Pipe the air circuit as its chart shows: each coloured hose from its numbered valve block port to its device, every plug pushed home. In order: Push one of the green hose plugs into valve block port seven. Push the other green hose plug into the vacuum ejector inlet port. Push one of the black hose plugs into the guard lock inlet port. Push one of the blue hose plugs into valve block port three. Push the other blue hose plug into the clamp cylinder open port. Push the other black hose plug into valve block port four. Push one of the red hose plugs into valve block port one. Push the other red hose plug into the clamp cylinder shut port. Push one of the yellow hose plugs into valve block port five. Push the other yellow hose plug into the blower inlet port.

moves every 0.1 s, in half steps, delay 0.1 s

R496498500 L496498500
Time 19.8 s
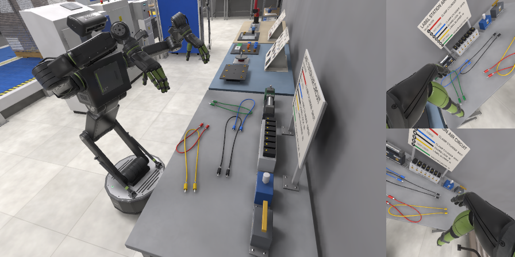C538 R456589445500600500586500449096t515488623i521606624m504606625r487607622l472604602e367565427 L498600539501600500414501551096t515512623i521394624m504394625r487393622l472396602e460595613

hold
Li501500500r500511501l500502501
Li502500500m501500500r500542494l502524507
Li502500500m502500500r502563467l506554496
Lr503550448l507560468
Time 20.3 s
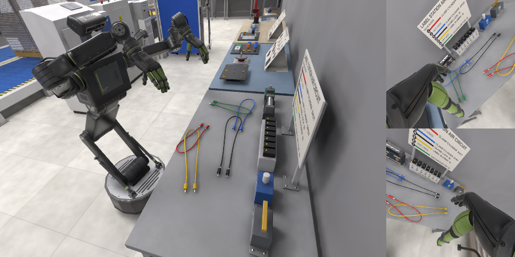C538 R456589445500600500586500449096t515488623i521606624m504606625r487607622l472604602e367565427 L498600539500600500414500551096t515512623i522395624m505394625r487424620l473412608e460595613

Ll505537455
Ll501510466
Ll500500486
Lr500499495l500499494
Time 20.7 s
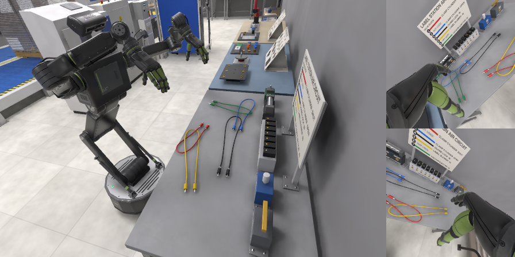C538 R456589445500600500586500449096t515488623i521606624m504606625r487607622l472604602e367565427 L498600539500600500414500551096t515512623i523394624m506394625r490461571l478462564e460595613

hold
Ri501500500r500489501l500498501
Ri502500500m501500500r500458494l502476507
Ri502500500m502500500r502437467l506446496
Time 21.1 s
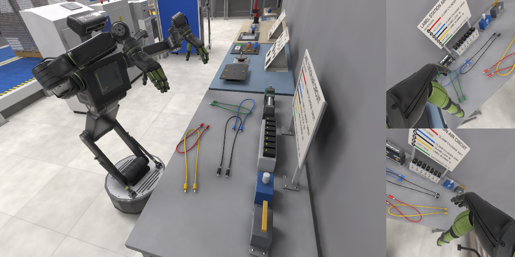C538 R456589445500600500586500449096t515488623i522605624m504606625r487589622l472597606e367565427 L498600539500600500414500551096t515512623i523394624m506394625r490460566l479461560e460595613

Rm502500500r503451448l507440468
Rl505463455
Rl501490465
Rl500500486
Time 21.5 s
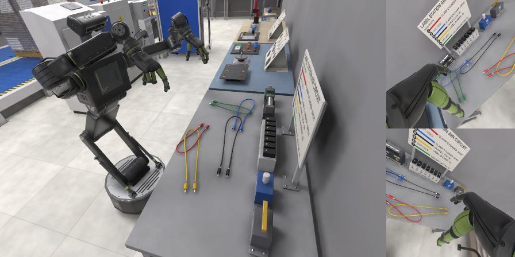C538 R456589445500600500586500449096t515488623i523606624m506606625r490540572l479538570e367565427 L498600539500600500414500551096t515512623i523394624m506394625r490460566l479461560e460595613

Rr500500495l500501495
Rl501501497 B502499503
Rl501500498 B509498510
Rl500500499 B518496519
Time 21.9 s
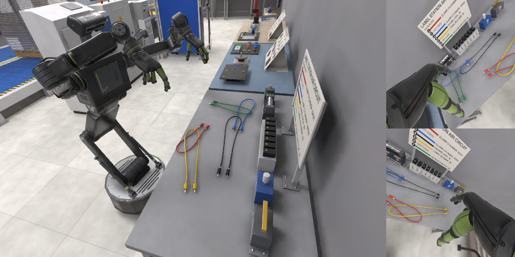C538 R458589445500600500587499450096t515488623i523606624m506606625r490540566l479539560e369565426 L498599541501600500413501550096t515512623i523394624m506394625r490460566l479461560e461595613

B527495529
B535493538
L505500496 B542492545
B547492550
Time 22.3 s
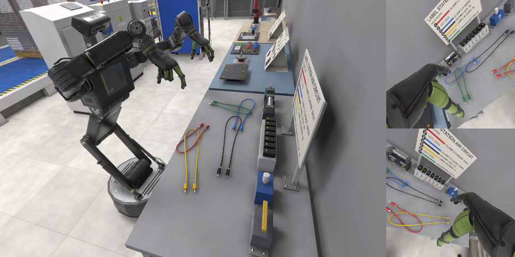C538 R475589447500600500591500458096t515488623i523606624m506606625r490540566l479539560e385565421 L507600545501600500409500542096t515512623i523394624m506394625r490460566l479461560e462595614

B551491555
B553491559
B554491560
B553491558
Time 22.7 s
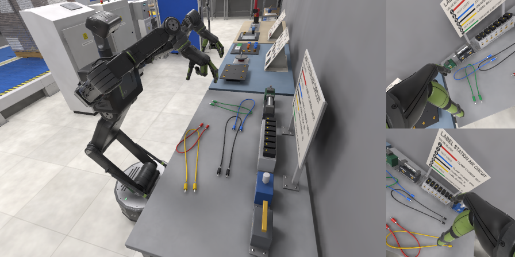C538 R507590455500600500597500474096t515488623i523606624m506606625r490540566l479539560e421565415 L522600557500600500403500526096t515512623i523394624m506394625r490460566l479461560e466595617

B552491556
B547492551
R494496501 B543492546
B536493540
